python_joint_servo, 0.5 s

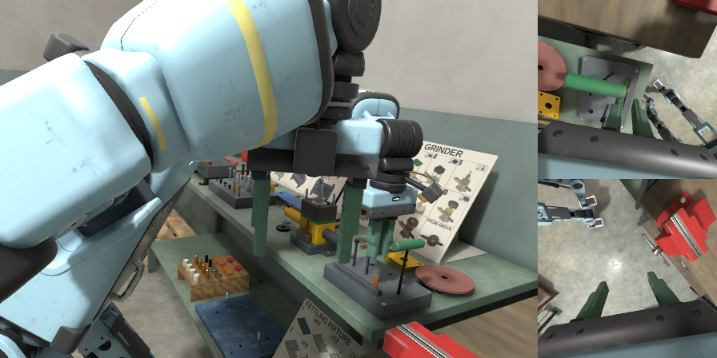R joints 153 78 -89 122 -64 115 -40, 344 -382 258, -1 -1 -100, 100 0 -1, 68. L joints 138 2 -109 78 -66 78 10, 513 -38 114, -1 0 -100, -86 -50 1, 16. Torso joints 388. Base. Camera 314 -738 407, -2 97 -24, 100 3 7
right.servo_j([2.673, 1.363, -1.559, 2.127, -1.115, 2.013, -0.700])
right.gripper.move(0.068)
left.servo_j([2.415, 0.041, -1.895, 1.359, -1.147, 1.362, 0.172])
left.gripper.move(0.016)
torso.move(0.388)
base.move(0.000, 0.000, 0.000)

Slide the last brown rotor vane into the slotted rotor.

left.servo_j([2.373, 0.029, -1.959, 1.387, -1.184, 1.277, 0.188])
